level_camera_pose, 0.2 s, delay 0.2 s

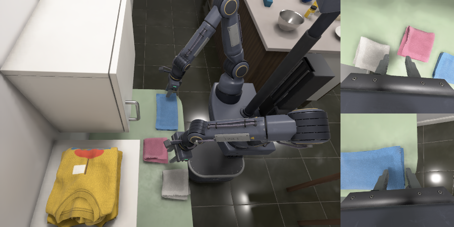R 64 891 686, -26 96 -12, -4 12 99, 42. L 75 796 270, -34 94 -7, -21 0 98, 39. Base. Camera 1735, 8 85 52, 100 -9 0
R516723422474596488496512599042 L519699317466594493479500598039 B500500500

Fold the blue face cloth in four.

R516728422475596487496512599042
